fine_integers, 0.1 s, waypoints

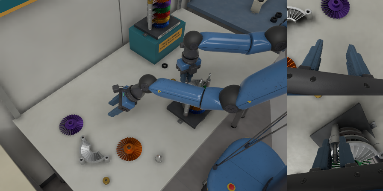R 508 176 150, 0 0 -100, -39 -92 0, 20. L 659 499 107, 50 50 -71, 71 -71 0, 49. Base. Camera 118 867 1004, 43 -45 -78, -73 -68 -1
50814,17627,14999,-30781,6180,33,1980,65946,49920,10663,-24626,-10153,-10111,4939,0,0,0

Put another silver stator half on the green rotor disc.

50770,17570,14932,-30836,6213,28,3279,65913,49917,10694,-24707,-10011,-10176,4939,7,-33,-1
